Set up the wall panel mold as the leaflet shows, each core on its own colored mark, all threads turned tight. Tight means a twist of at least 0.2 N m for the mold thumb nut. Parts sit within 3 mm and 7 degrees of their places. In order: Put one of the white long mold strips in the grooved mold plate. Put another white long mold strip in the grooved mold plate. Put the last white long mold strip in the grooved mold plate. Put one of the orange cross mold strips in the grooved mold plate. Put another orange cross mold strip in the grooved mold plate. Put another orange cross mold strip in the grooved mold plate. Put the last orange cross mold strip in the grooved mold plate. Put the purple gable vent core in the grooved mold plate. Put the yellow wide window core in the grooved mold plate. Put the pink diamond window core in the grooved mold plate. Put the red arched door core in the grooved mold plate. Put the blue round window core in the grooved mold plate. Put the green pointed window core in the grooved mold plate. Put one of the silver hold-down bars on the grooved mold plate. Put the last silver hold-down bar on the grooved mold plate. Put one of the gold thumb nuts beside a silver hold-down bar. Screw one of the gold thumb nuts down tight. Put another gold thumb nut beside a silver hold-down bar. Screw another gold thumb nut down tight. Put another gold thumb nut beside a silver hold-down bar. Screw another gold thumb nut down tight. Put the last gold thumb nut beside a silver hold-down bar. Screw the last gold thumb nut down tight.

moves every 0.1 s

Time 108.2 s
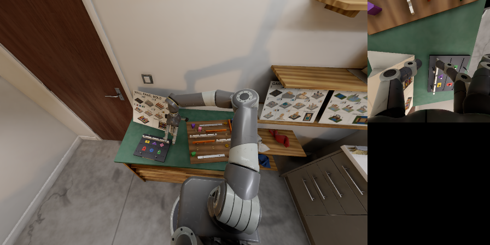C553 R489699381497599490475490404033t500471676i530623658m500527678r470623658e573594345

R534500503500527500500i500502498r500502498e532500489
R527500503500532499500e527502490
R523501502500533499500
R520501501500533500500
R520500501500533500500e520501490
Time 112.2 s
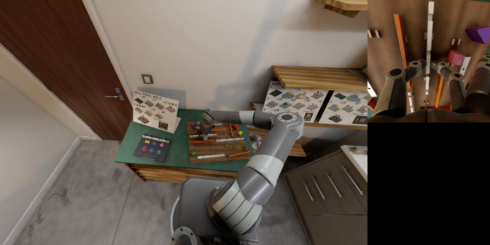C553 R545724386499600510493490599005t500483676i530622660m500512679r470622660e613607324

R500500500500500500500t500507497i500501499m500487494r500501499
R500499500t500515493i500498502m500474486r500498502
R499492500t500522489i500494505m500465479r500494505e500498499
R498484499t500521489i500492506r500492506e501491497
R491476495t500521489i500492506m500466480r500492506e499486498
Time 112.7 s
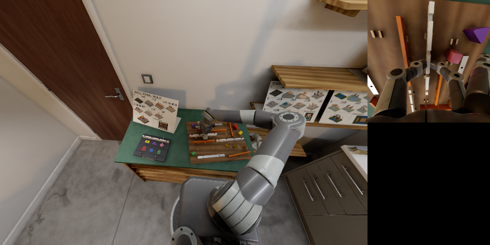C553 R545720385499600510493490599001t500485675i530616665m500510678r470616665e613605323

R481472490i500494504r500494504e495484501
R468481483t500521490i500498501r500498501e490489507
R458493478500501500500e483498515
R453499476500503500500e479502519
R452500477500504500500i500504498r500504498e474505522
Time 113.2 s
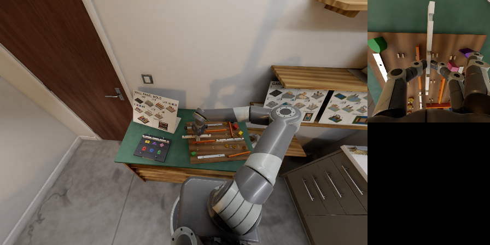C553 R527712376499599510496490599001t500486675i530604673m500510678r470604673e607601329

R452500477499505500500e471505523
R452500477499506500500e469506523
R452500480500506500500e466509523
R451500482500506500500i500499500r500499500e464508522
R449499485500506501500e460509521
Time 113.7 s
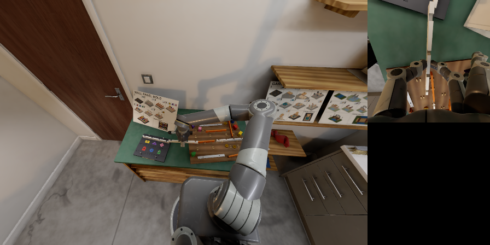C553 R500712364501600510507490599001t500486675i530607671m500510678r470607671e588604341

R448499488500506501500i500497502r500497502e456511520
R449500491500506500500i500495503r500495503e455510518
R448500494500505500500e451511516
R447499497500505501500i500498501r500498501e451509512
R447500499500505501500i500499500r500499500e452508509
